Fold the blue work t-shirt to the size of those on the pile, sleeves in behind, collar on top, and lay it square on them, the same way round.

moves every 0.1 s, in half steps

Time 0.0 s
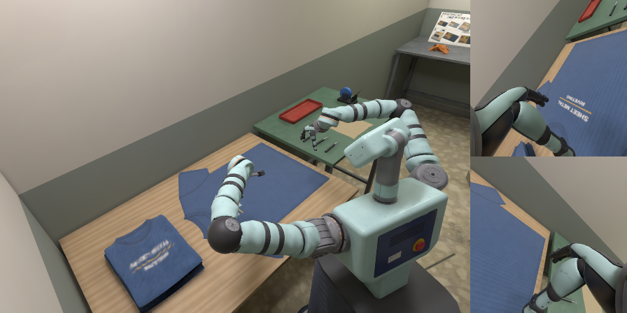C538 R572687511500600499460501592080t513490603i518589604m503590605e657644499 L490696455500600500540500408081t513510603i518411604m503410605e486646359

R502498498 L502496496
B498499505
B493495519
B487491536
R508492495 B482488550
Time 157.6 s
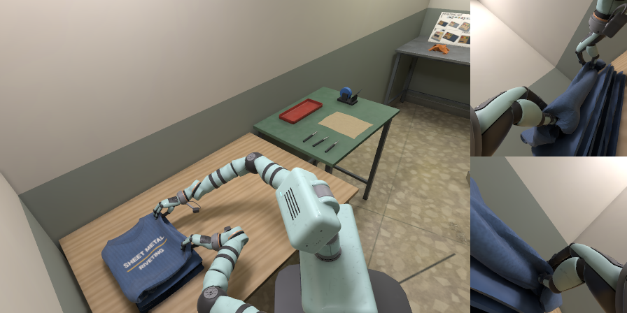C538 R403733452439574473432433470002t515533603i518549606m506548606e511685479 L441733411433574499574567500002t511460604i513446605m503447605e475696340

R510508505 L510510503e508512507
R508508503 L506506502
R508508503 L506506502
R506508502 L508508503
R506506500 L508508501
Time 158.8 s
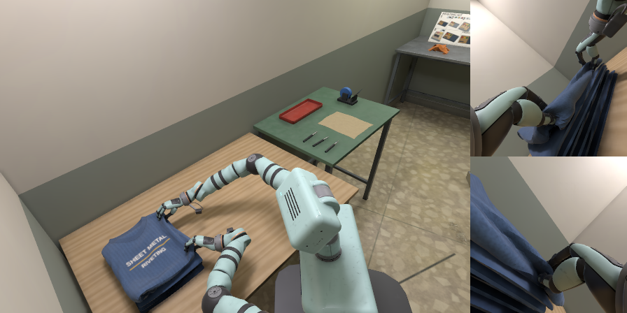C538 R405736454439575473432433470002t515533603i518549606m506548606e512687479 L442736412433574500574567500002t511460604i513446605m503447605e477699342

R502496498500500500500t498489502i500511500m498514500 Lt502512501i504493501m500489501
Rt497469502i500523500m498527500 Lt501537501i503478501m500478501
Rt498465501i500529499m498525500 Lt500538500i501475500m500479501
Rt499473499i500522498m499517499 Lt501537496i501482498m500485499
Rt500477497i500510498m499508498 L502500498500502498500t501530495i501494499
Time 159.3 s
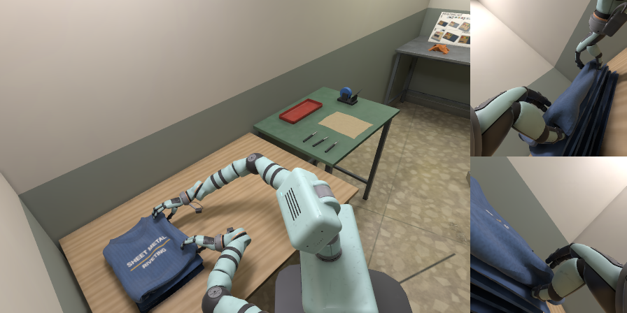C538 R405736454439574473432433470055t513509605i518577606m503575606e512686479 L443736412433574500574567500054t513490606i518422606m503424606e477699341

Rt500482497i500502500m500504500 Lt501525494
Rt500483497m500501500 Lt500522495i500501500
Rt499484497 L502504500500500500500t503522495
Rt499484497i500499500 Lt500520495
L502506500
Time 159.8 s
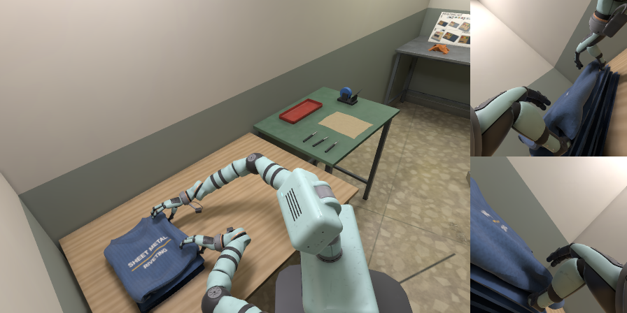C538 R405735454439575472432433470064t513502604i518579606m503578605e512686479 L442735412433574500574567500065t514498603i518422605m503421605e477698341

Lt500517496
Rt500484497 Lt500515496
Rt500484496 Lt501513497
R504504500 L504504500t501514497
R506502500t499483496 L506500498t502514497
R508500503t499485496 L508498499t501514497
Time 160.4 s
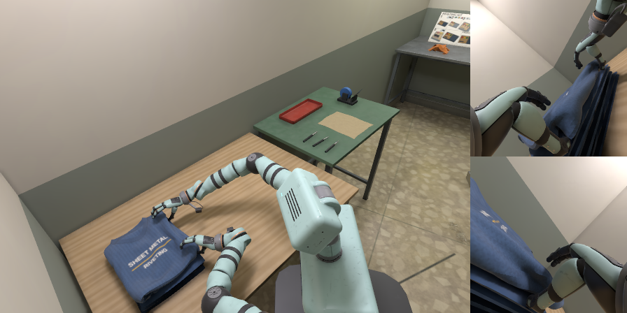C538 R405735454439575473432433470065t513501604i518578606m503578605e512686480 L443735412433574500574567500065t514498603i518422605m503421605e477698341

R510498503t499487496 L510494499t500513497
R512494503 L512490499t499512497
R512482501t500504501 L514486499t499509498
R516478501t500509504 L516480497t498496503
R518476501t500510504 L520478496t498492504
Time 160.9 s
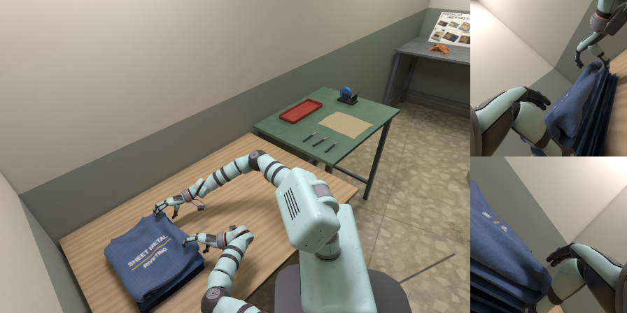C538 R408733456439575473432433470072t512493603i518578606m503578605e516684482 L446733413433574500574567500077t514511601i518422605m503421605e477699341

R518476503 L520478496t499490504
R518476503 L518478497t500493502e500494502
R516472501503502492500t500502500 L512474495501502492500
R514468497507502487500 L507468490499504484500
R516466495507502485500 L503464486499504482500
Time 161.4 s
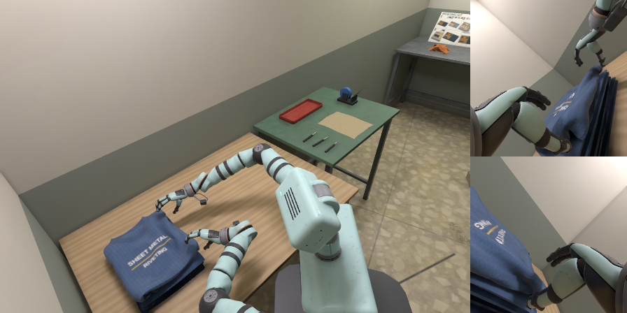C538 R412726457443578475428438469066t512500605i518578606m503578605e520676484 L449726412438578501578562498066t513500605i518422605m503421605e475698339

R516464495507502483500 L503464488499504482500
R516464497507502483500 L503464490499504482500
R514466495507502483500 L501464488499504482500e485474485
R511466491508502481500 L488466479499504482500e480470474
R509462485508502481500 L474468470500504480500e477472464
